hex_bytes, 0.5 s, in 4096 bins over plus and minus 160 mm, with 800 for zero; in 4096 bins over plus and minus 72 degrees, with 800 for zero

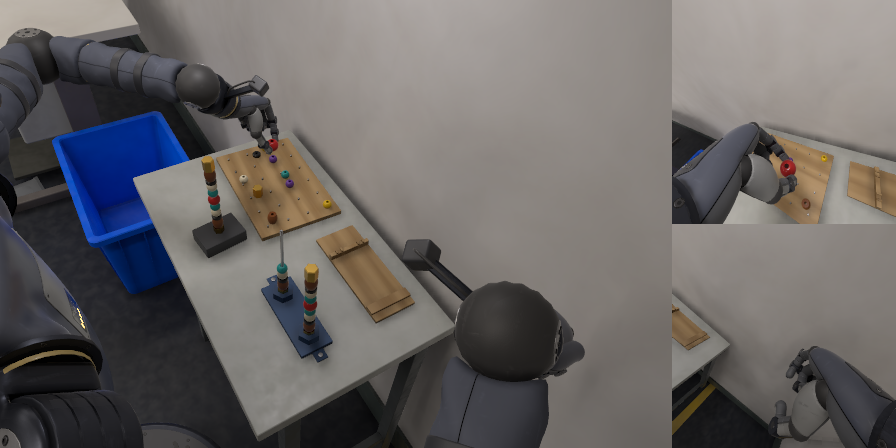R 216 510 266, 0 100 0, 78 0 62, 21, tips 16 22 106, 17 73 107, 6 44 74, -10 40 66, -22 39 59. L -93 661 824, 36 93 -9, -26 0 -97, 11, tips 15 -28 124, 15 -64 125, 7 -44 63, -10 -41 57, -22 -41 51. Base. Camera 895, 5 74 67, 100 -6 0

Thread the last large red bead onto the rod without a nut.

800800800800800800C7B800800800800800800800800800800800800800800800A53D8B86775E807997FFF8008008008008008008008008007F47F77F6800800800800800800
